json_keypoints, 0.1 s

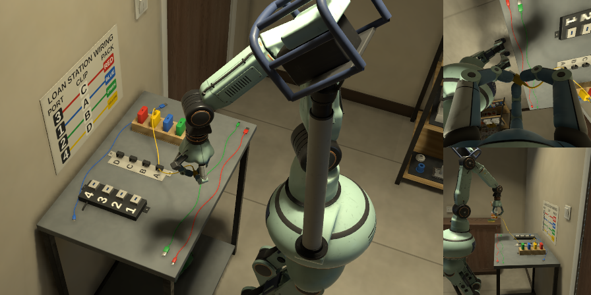R 272 167 236, 0 0 -100, 71 -71 0, 15, tips 0 -16 131, 14 6 132, -14 6 132. Base. Camera -127 1180 1435, 22 -67 -70, -93 -36 5
{"arm": {"points": [272.4, 166.8, 355.7, 259.6, 179.0, 235.8, 284.2, 154.5, 235.7], "thumb": [0.0, -15.8, 131.0], "index": [13.8, 6.1, 132.2], "middle": [-13.8, 6.4, 132.1]}, "base": [0.0, 0.0, 0.000]}

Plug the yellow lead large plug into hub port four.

{"arm": {"points": [250.2, 145.1, 349.7, 241.5, 151.2, 229.8, 257.8, 138.8, 229.7], "thumb": [0.0, -16.1, 130.4], "index": [10.1, 5.4, 129.8], "middle": [-9.8, 5.4, 129.9]}, "base": [0.0, 0.1, 0.000]}
